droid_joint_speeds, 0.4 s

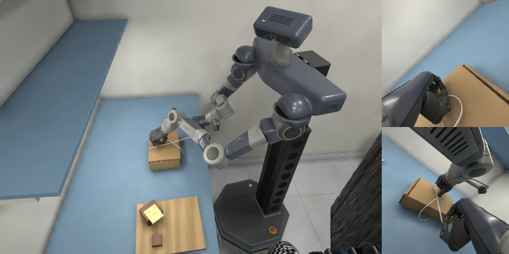R joints 55 29 -115 128 -27 -108 75, 376 -125 105, 24 -9 -97, 90 -34 26, 0, tips 18 39 107, 19 51 108, 7 45 63, -10 43 56, -22 42 51. L joints -12 61 -70 58 25 -67 56, 559 -151 60, 1 0 -100, -96 27 -1, 0, tips 18 -40 107, 20 -51 108, 6 -45 63, -11 -43 56, -22 -42 51. Torso joints 634. Base. Camera 576 809 1026, -15 -73 -67, -97 23 -3

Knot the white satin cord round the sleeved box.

[0.25, 0.16, -0.51, -0.20, 0.00, 0.26, 0.41, 1.00, 0.000, 0.000, 0.000, 0.000, 0.000, 0.000, 0.000, 0.000, 0.000, 0.000, 0.000, 0.000, 0.000, 0.000, 0.000, 0.07, -0.03, -0.01, 0.07, -0.01, -0.01, -0.02, 1.00, 0.000, 0.000, 0.000, 0.000, 0.000, 0.000, 0.000, 0.000, 0.000, 0.000, 0.000, 0.000, 0.000, 0.000, 0.000, 0.000, 0.000, 0.000, 0.000]
